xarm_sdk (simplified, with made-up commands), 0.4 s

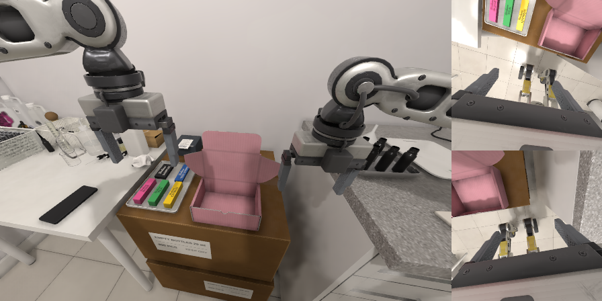R 373 -154 960, 0 0 -100, 0 -100 0, 110. L 356 190 1027, 0 0 -100, 0 -100 0, 110. Base. Camera 128 8 1206, 83 7 -55, 9 -100 0
right.set_servo_cartesian([373.0, -154.2, 960.0, -179.9, 0.0, 0.0])
right.set_gripper_position(850)
left.set_servo_cartesian([355.6, 189.7, 1027.4, 179.9, 0.0, 0.0])
left.set_gripper_position(850)
base.move(0.0, 0.0, 0.0)

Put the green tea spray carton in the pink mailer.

right.set_servo_cartesian([397.1, -164.5, 963.7, -175.5, -9.6, 2.3])
right.set_gripper_position(734)
left.set_servo_cartesian([377.5, 207.4, 992.1, 179.8, -1.9, -0.6])
left.set_gripper_position(528)
